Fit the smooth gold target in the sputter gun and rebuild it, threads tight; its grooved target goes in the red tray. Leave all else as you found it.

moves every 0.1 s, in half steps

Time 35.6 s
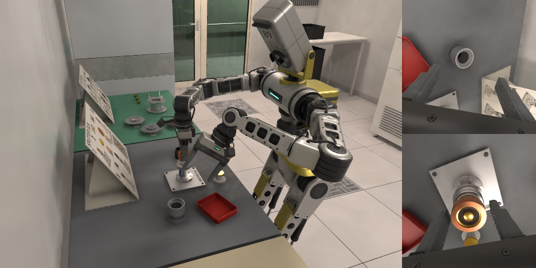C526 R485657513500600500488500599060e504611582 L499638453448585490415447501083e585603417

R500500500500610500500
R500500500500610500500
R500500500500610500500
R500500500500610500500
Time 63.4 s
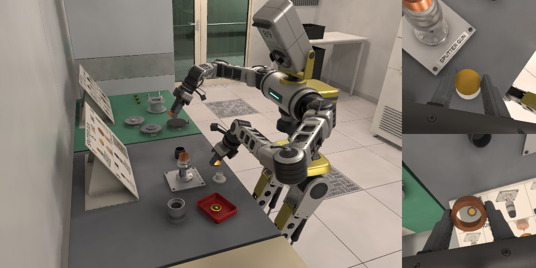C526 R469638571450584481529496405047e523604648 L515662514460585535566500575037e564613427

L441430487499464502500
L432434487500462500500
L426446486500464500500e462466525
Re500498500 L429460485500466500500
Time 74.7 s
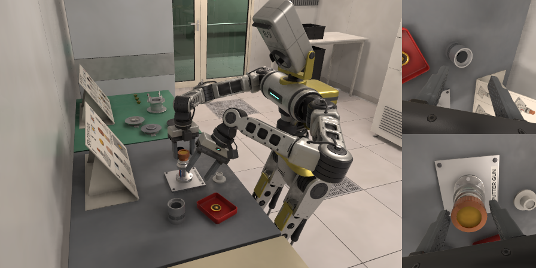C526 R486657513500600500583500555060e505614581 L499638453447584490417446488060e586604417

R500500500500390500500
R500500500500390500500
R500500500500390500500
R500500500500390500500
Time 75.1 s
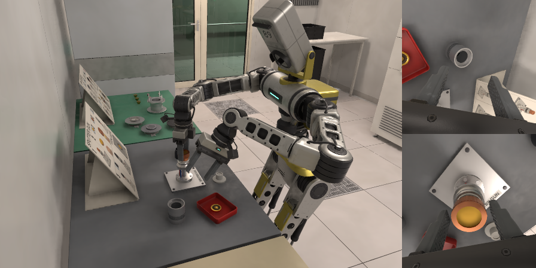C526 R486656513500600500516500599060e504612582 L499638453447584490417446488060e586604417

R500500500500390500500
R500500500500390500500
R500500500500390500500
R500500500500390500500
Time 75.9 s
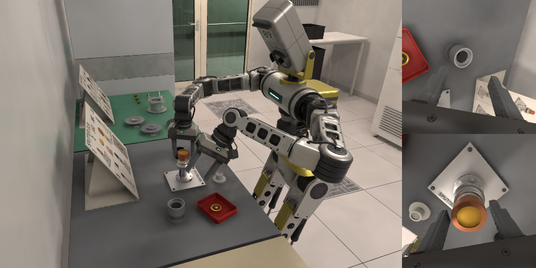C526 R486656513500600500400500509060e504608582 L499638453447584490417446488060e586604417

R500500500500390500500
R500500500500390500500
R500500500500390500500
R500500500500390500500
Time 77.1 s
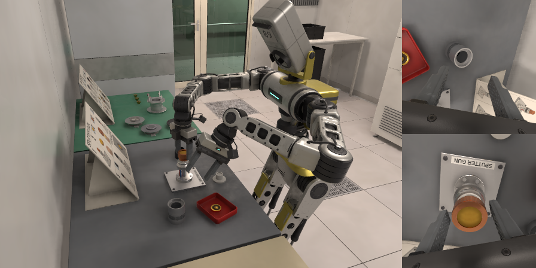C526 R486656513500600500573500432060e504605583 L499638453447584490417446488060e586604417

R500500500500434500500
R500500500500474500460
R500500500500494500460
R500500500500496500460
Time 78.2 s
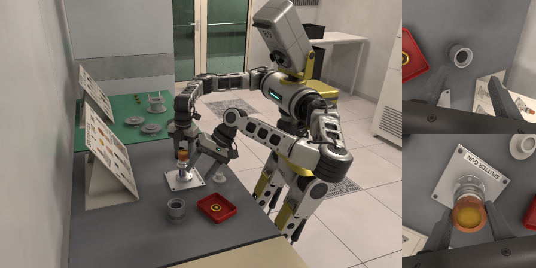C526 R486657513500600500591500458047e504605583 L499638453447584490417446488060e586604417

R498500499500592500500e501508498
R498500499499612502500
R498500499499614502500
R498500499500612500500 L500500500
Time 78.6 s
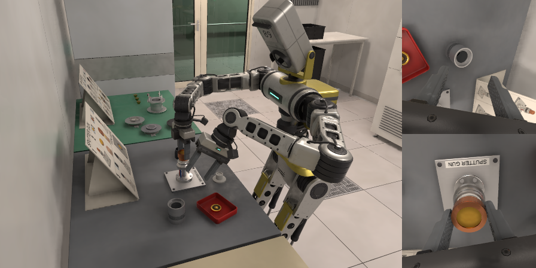C526 R486657513500600500538500408047e504606583 L499638453447584490417446488060e586604417

R498500499498612499500
R497500501499612502500
R497500501499612502500
R497500501497612501500
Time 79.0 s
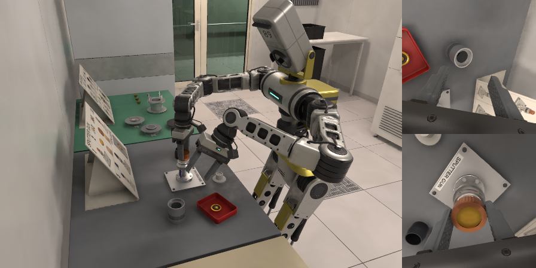C526 R486657513500600500458500409047e504606582 L499638453447584490417446488060e586604417

R497500501497612501500
R499500502499612502500
R499500502499612502500
R499500502499612502500
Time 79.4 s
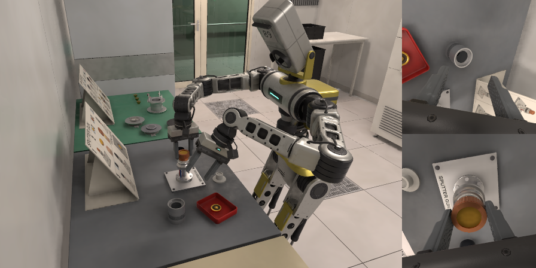C526 R486657513500600500404500471047e504607582 L499638453447584490417446488060e586604417

R499500502499612502500e501512503
R499500502500610500500
R499500502500610500500
R499500502500612500500
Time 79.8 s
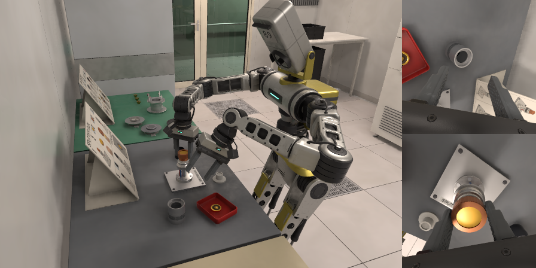C526 R486657513500600500414500551047e504609582 L499638453447584490417446488060e586604417

R499500502500612500500
R499500502500610500500
R500500500500610500500
R500500500500612500500
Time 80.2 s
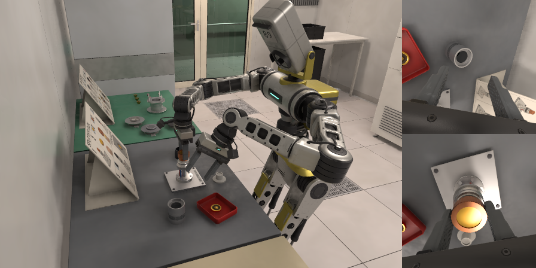C526 R485657513500600500479500598047e504611582 L499638453447584490417446488060e586604417

R500500500500612500500
R500500500499610502500
R500500500499610502500e503516499
R500500500498610499500
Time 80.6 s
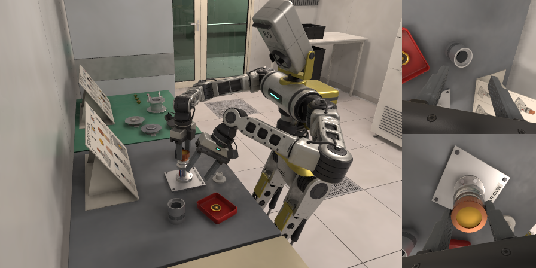C526 R485657513500600500558500581047e505613581 L499638453447584490417446488060e585604417

R500500500498612499500
R500500500497612501500
R500500500499604502500
R500500500500564500500
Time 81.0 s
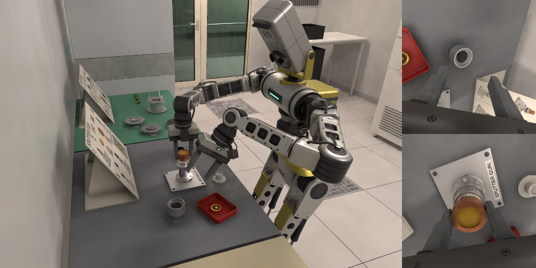C526 R486657513500600500599500514047e505615581 L499638453447584490417446488060e586604417

R500500500500524500500
hold
hold
R500500500500498500513
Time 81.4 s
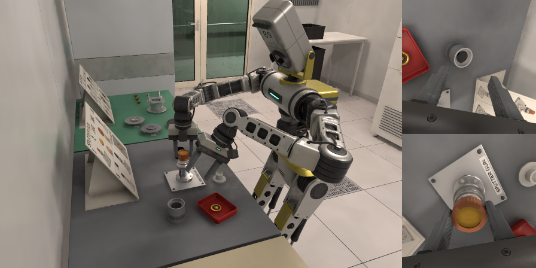C526 R486657513500600500600500503047e505615581 L499638453447584490417446488060e585604417

R500500500500488500500
R500500500500450500500
R500500500500412500500
R500500500500394500500
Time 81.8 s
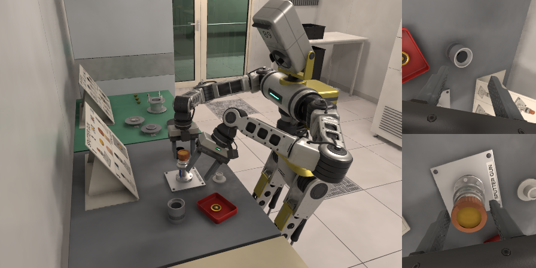C526 R486657513500600500593500538060e505614581 L499638453447584490417446488060e585604417

R500500500500390500500
R500500500500390500500
R498500499500390500500
R500500500500390500500
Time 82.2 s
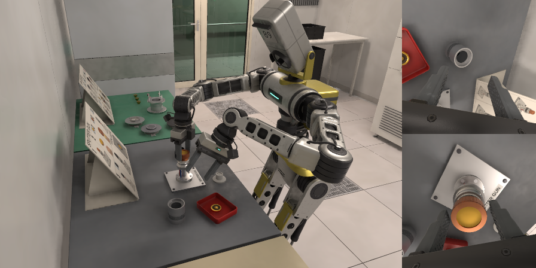C526 R485657513500600500535500594060e504612582 L499638453447584490417446488060e586604417

R500500500500390500500
R500500500500390500500
R500500500500390500500
R500500500499390502500
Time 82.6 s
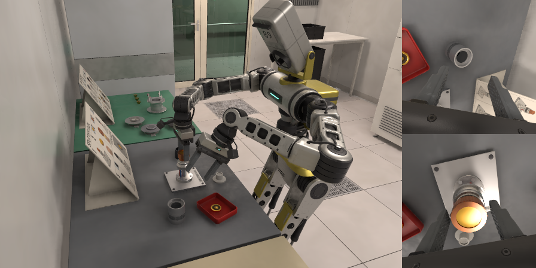C526 R486657513500600500455500590060e504610582 L499638453447584490417446488060e586604417

R500500500500390500500
R500500500502390501500
R500500500500390500500
R500500500500390500500
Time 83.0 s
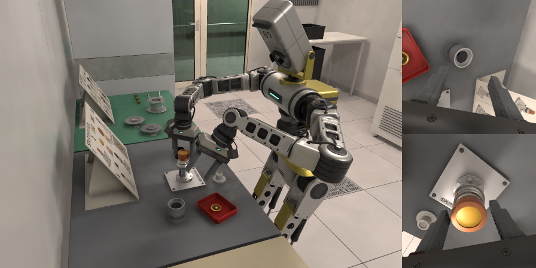C526 R486657513500600500404500528060e504608583 L499638453447584490417446488060e586604417

R500500500500390500500
R500500500500390500500
R500500500500390500500
R500500500502390501500
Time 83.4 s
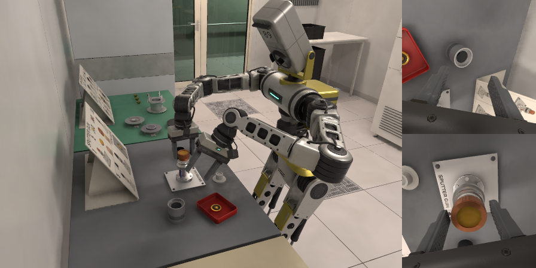C526 R486657513500600499414500449060e504607583 L499638453447584490417446488060e586604417

R500500500502390501500
R500498500500390500500
R500498500500390500500
R500500500500390500500
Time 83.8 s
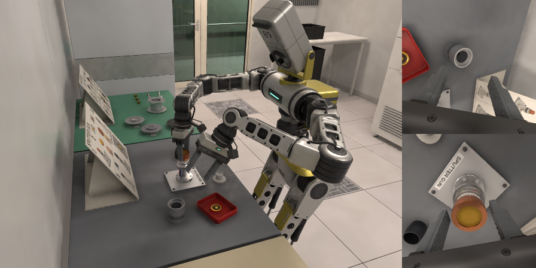C526 R486657513500600499479499402060e504606583 L499638453447584490417446488060e586604417

R500502500503390499500
R500502500502390501500
R500500500500390500500
R500498500500390500500
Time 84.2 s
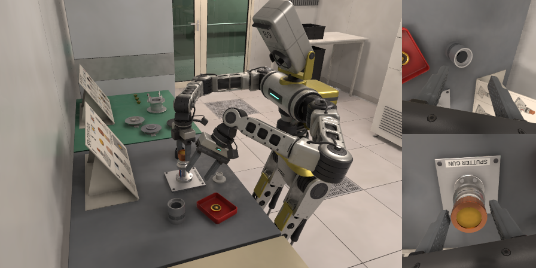C526 R486657513500600500558500419060e504605583 L499638453447584490417446488060e586604417

R500498500500398500500
R500500500500434500500
R500500500502474501460
R500500500502494501460
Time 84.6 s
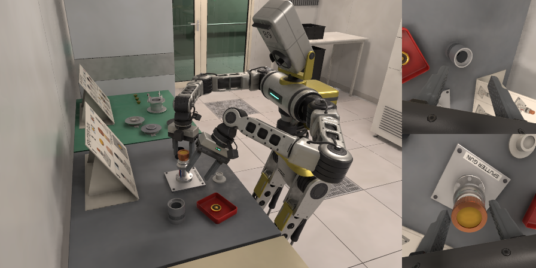C526 R486657513500600500590500457047e504605583 L499638453447584490417446488060e586604417

R498500499500498500460
R498500499500498500490
R498500499500500500490
R500500500500500500490
hold
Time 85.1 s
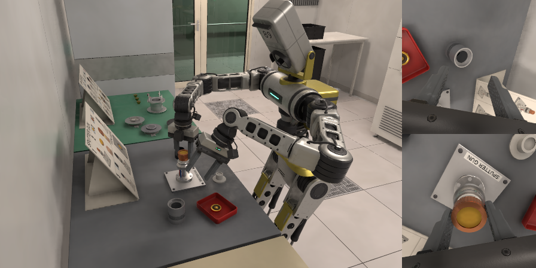C526 R486657513500600500591500458047e504605583 L499638453447584490417446488060e586604417

hold
hold
R498500499500546500500 L497506501502496496504
R498500499500592500500e502510501 L493512501504490493509
R498500499500610500500 L484522501507484488500
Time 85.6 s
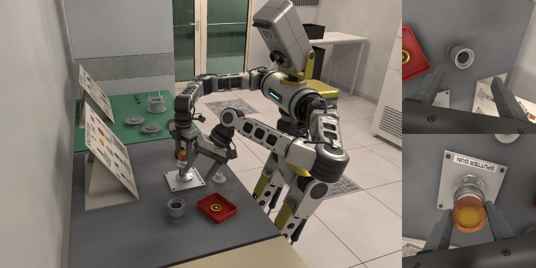C526 R486657513500600500565500424047e504605583 L498640453451586489416449483069e584604417

R498500499500612500500 L479528500510478485504
R498500499497612501500 L478534499512472481500
R498500499499610502500 L477536501513470480504
R497500501498610499500 L474536502513472480500
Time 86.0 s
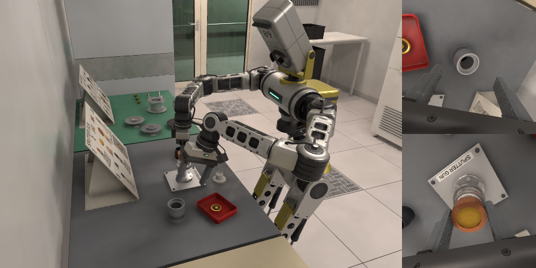C526 R486657513500600500488500401047e504606582 L493647453466593488415464462077e573606421

R497500501498612499500 L476534503512472481505
R497500501499612502500 L477534501512470481500
R497500501499610502500 L476534503513470480504
R499500502499610502500 L476534503513472480500
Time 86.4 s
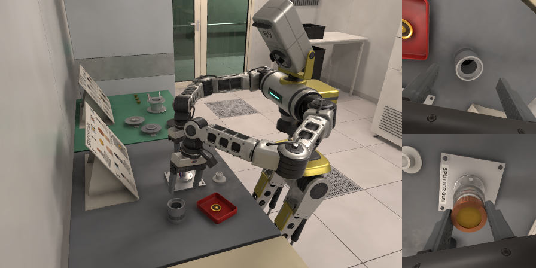C526 R486657513500600500418500442047e504607582 L488655454483598492422482441086e563608427

R499500502499612502500 L476534503512472481500
R499500502499612502500 L476532503512472481500
R499500502499610502500 L478528504511474483500
R499500502499610502500 L485520503508482489500
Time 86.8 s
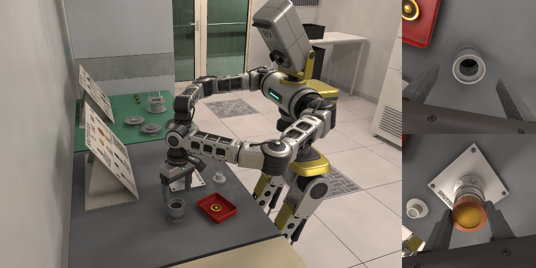C526 R486657513500600500402500521047e504608582 L483661455497600499434497425086e554611434

R499500502500612500500 L490512502504488493503
R499500502500612500500 L496506500502494496500
R499500502500610500500e502516496 L499502502
R499500502500610500500
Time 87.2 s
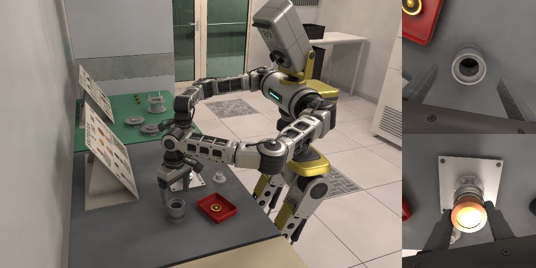C526 R485657513500600500450500586047e504610582 L482663455500600500436500423089e552611437

R500500500500612500500
R500500500500612500500
R500502500500610500500
R500502500500610500500
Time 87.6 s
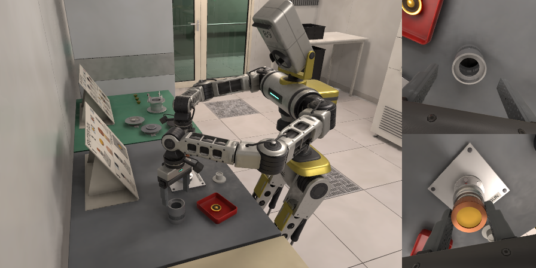C526 R485657513500600500530500595047e505612582 L482662455500600500436500423089e552611437

R500502500499612502500
R500502500499612502500
R500502500497610501500
R500502500497610501500
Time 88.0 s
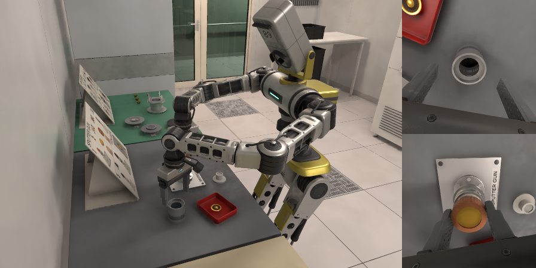C526 R486657513500600500591500543047e505614581 L482662455500600500436500423089e552611437

R500502500498604499500
R500500500500566500500
hold
hold
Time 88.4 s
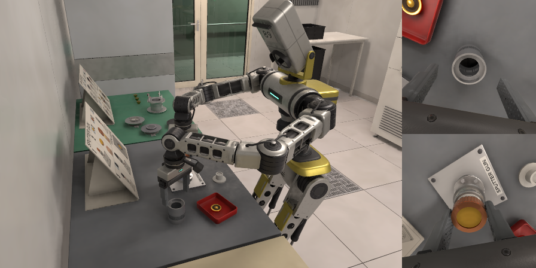C526 R486657513500600500600500504047e505615581 L482662455500600500436500423089e552611437

hold
R500500500500498500513
R500500500500490500500
R500500500500454500500
R500500500500414500500
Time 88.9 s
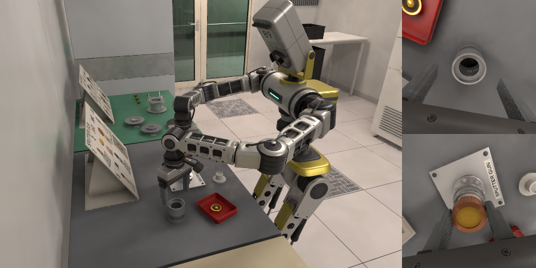C526 R486657513500600500596500528047e505615581 L482662455500600500436500423089e552611437

R500500500500396500500
R500502500500394500500
R500500500500394500500
R498500499500394500500
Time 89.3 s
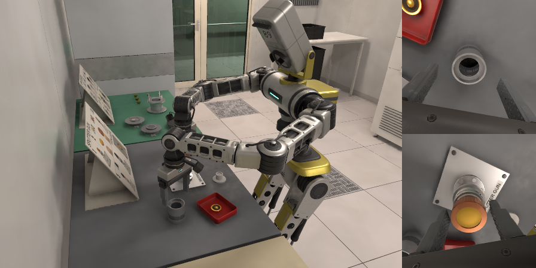C526 R486657513500600500547500588060e505613582 L482662455500600500436500423089e552611437

R500500500502392501500
R500500500502392501500
R500500500500394500500
R500500500500394500500
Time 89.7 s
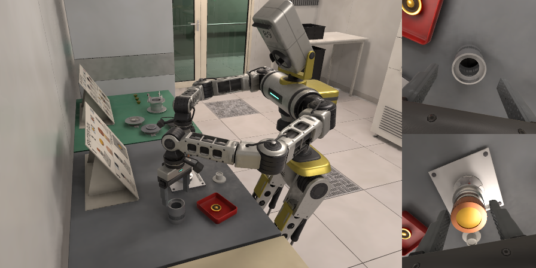C526 R485657513500600500470500595060e504610582 L482662455500600500436500423089e552611437

R500500500500392500500
R500500500500392500500
R500500500500394500500
R500498500500394500500
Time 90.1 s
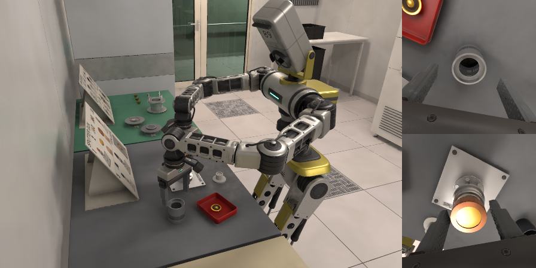C526 R486657513500600500411500545060e504609582 L482662455500600500436500423089e552611437

R500500500500394500500
R500500500500394500500
R500500500500392500500
R500500500500392500500
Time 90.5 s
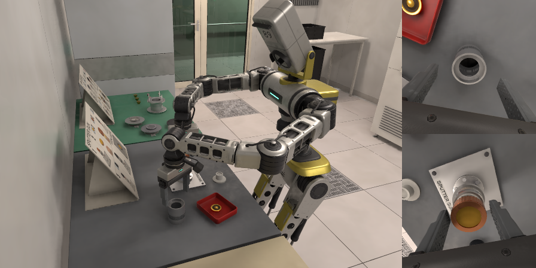C526 R486657513500600499406500467060e504607583 L482662455500600500436500423089e552611437

R500500500502394501500
R500500500502394501500
R500500500500394500500
R500500500500394500500
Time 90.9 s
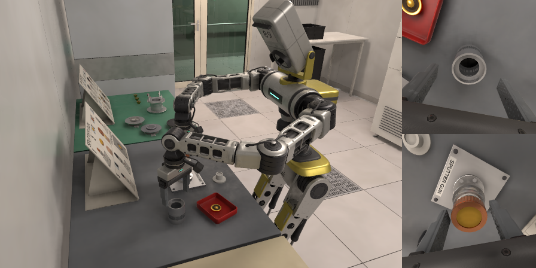C526 R485657513500600499458499409060e504606583 L482662455500600500436500423089e552611437

R500500500500392500500
R500500500503392499500
R500500500502394501500
R500500500500394500500
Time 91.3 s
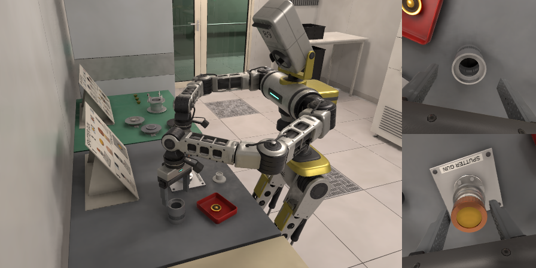C526 R486657513500600500536500407060e504605583 L482662455500600500436500423089e552611437

R500500500500394500500
R500500500500400500500
R500500500500436500500
R500500500500474500460
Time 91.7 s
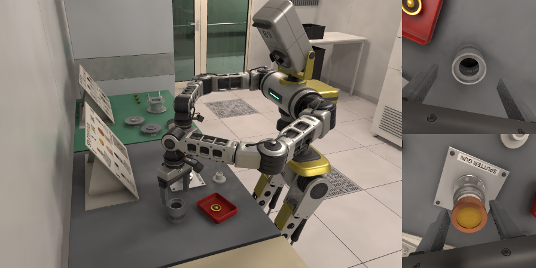C526 R486657513500600499581500442060e504605583 L482662455500600500436500423089e552611437

R500500500502494501460
R500500500502498501460
R500500500500498500490
R500500500500498500490
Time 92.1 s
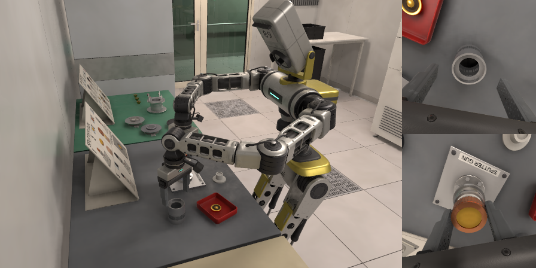C526 R486657513500600500583500444047e504605583 L482662455500600500436500423089e552611437

R500500500500500500490
hold
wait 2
R500500500500544500500e500508496 L500508500500500500496
R500500500500588500500 L498518499500500500493
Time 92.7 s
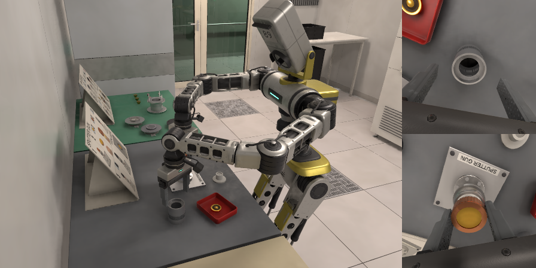C526 R486657513500600500575500434047e504605583 L482663455500600500436500423085e552612437

R500500500500604500500 L500534500
R500500500500606500500 L500546500
R500500500500606500500 L500552500
R500500500500606500500 L500550500
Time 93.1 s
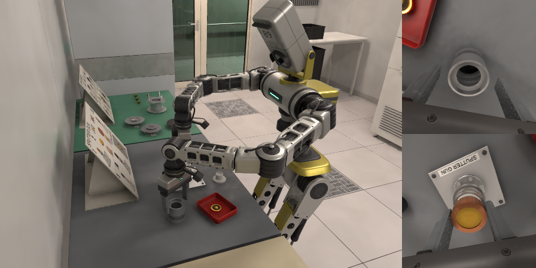C526 R486657513500600500506500400047e504606583 L482672455500600500436500423082e552615437

R499500502500606500500 L501538498
R499500502498606499500 L500524500500500500497
R499500502497606501500 L500510500500500500497
R499500502499606502500 L499504502500500500460
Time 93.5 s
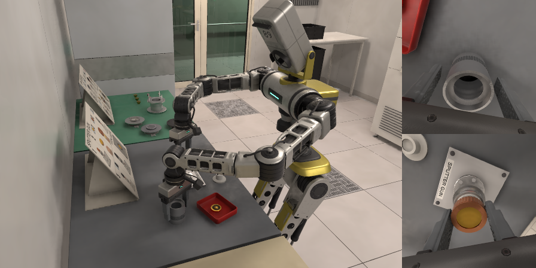C526 R486657513500600500433500425047e504607583 L482678455500600500436500423079e552618438

R499500502499606502500 L500500500500500500460
R499500502499606502500 L500500500500500500460
R499500502499606502500 L500500500500500500490
R499500502500606500500 L500500500500500500490
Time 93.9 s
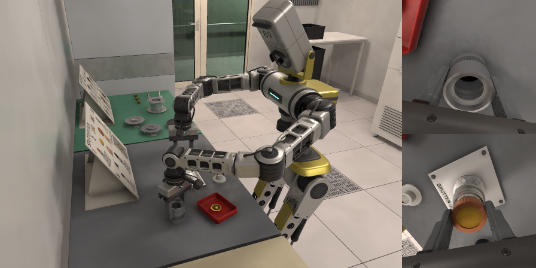C526 R486657513500600500400500495047e504608582 L482678455500600500436500423058e552618438

R499500502500604500500 L502500501500500500490
R499500502499602502500e501510503
R499500502499590502500
R499500502500574500500
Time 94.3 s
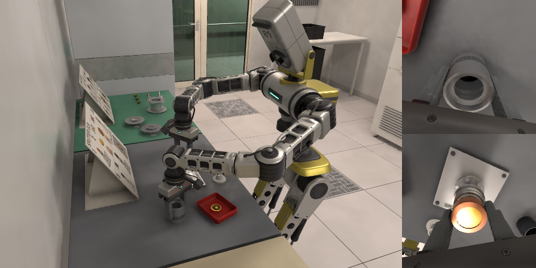C526 R486657513500600500423500563047e504609582 L482678455500600500436500423058e552618438

R499500502500566500500
R499500502500566500500
R500500500500568500500
R500500500500564500500
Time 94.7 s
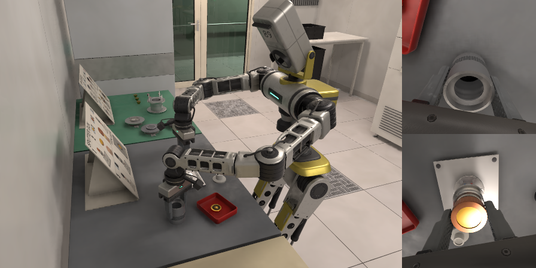C526 R486657513500600500461500592047e504610582 L482678455500600500436500423058e552618438

R500500500500540500500
hold
hold
R500500500500502500521
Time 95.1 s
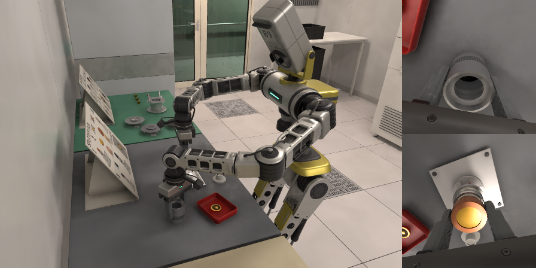C526 R486657513500600500477500597047e504610582 L482678455500600500436500423058e552618438

hold
hold
hold
R500498500 L500498500
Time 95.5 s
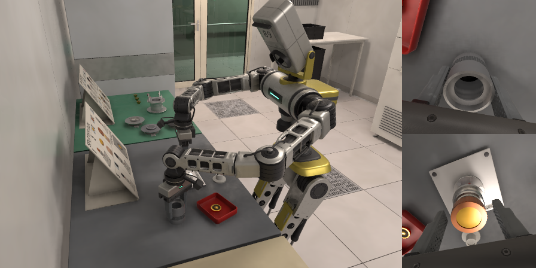C526 R486657513500600500478500598068e504610582 L482678455500600500436500423058e552618438

R500490500 L499488502
R499478502 L500474504
R497462510499498502500 L500454518500504500500
R494454524499494506500 L500436534500508500500
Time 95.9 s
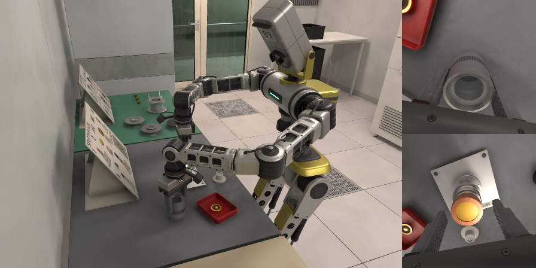C526 R485651514499600500477500597068e504608583 L482671457500600500435500424058e552616438

R487458550499488515500 L501428555500514500500
R479470575498482521500 L502428569500518500500
R472478592497478523500 L505430577500518500500
R470482600498476526500 L505428577500518500500e478464520
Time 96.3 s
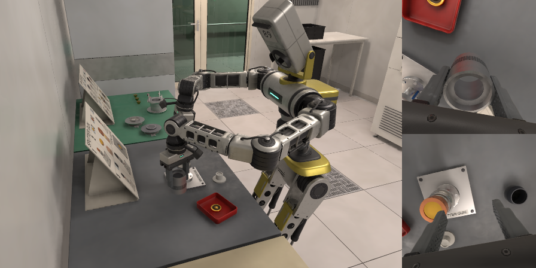C526 R480645531483598496464497593068e502605599 L483656472500600500426500433058e548610440

R469484601497474528500 L503428576500520500500
R469484601497474528500 L503430576500520500500
R471484602497476528500 L504438582500520500500
R472484600498476529500 L505448584500520500500
